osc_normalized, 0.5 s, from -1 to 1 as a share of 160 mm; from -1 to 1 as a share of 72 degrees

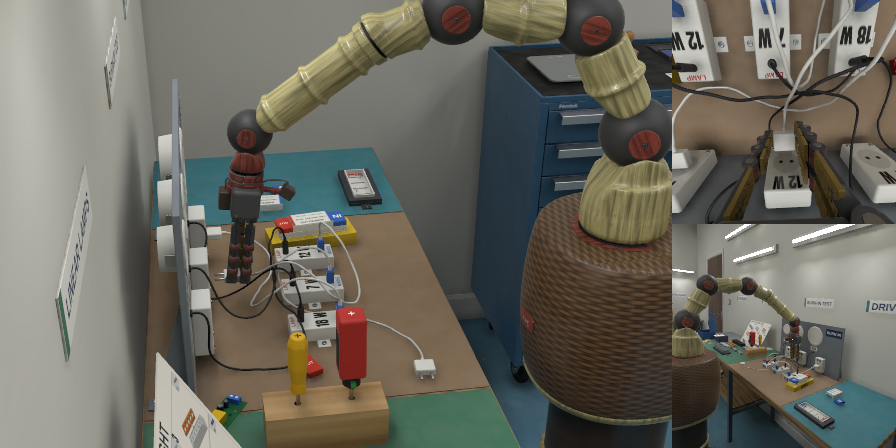R 744 -140 87, 13 1 -99, 2 100 2, 34. Base. Camera 831 1417 982, -16 -87 -46, -98 18 0

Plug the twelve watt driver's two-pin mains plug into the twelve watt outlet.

[0.004, 0.000, -0.007, 0.000, 0.000, 0.000, 1.00, 0.000, 0.000, 0.000]
